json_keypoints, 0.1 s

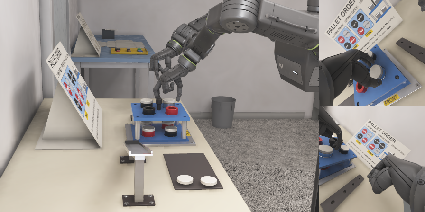R 522 -225 151, 15 24 -96, 93 30 22, 0, tips 17 37 67, 15 41 104, 5 37 62, -8 34 55, -19 33 51. L 506 -49 117, 0 0 -100, -100 0 0, 47, tips 13 -9 105, 20 -69 106, 5 -69 105, -8 -34 50, -18 -34 45. Camera 706 1355 476, -12 -96 -26, -99 11 3
{"right": {"points": [503.7, -253.4, 266.2, 512.7, -228.1, 148.9, 531.3, -222.1, 153.3], "thumb": [17.5, 37.3, 67.4], "index": [14.5, 40.6, 104.4], "middle": [5.1, 36.5, 62.2], "ring": [-8.2, 33.8, 55.4], "little": [-19.1, 32.7, 50.5]}, "left": {"points": [506.0, -49.6, 236.9, 472.2, -49.3, 117.0, 539.6, -49.2, 116.9], "thumb": [12.8, -8.9, 104.7], "index": [20.2, -68.9, 105.5], "middle": [5.5, -68.8, 105.2], "ring": [-8.0, -34.1, 49.9], "little": [-18.4, -33.7, 44.6]}}

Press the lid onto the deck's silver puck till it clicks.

{"right": {"points": [503.5, -253.5, 266.3, 512.6, -228.1, 149.0, 531.1, -222.1, 153.4], "thumb": [17.3, 37.6, 67.9], "index": [13.7, 40.9, 104.9], "middle": [5.1, 36.5, 62.1], "ring": [-8.1, 33.8, 55.4], "little": [-19.0, 32.7, 50.4]}, "left": {"points": [506.2, -42.1, 265.6, 471.4, -41.9, 145.6, 540.8, -41.7, 145.6], "thumb": [12.9, -7.9, 104.6], "index": [20.2, -69.7, 105.5], "middle": [5.4, -69.6, 105.1], "ring": [-8.0, -33.5, 53.4], "little": [-17.4, -32.3, 47.7]}}
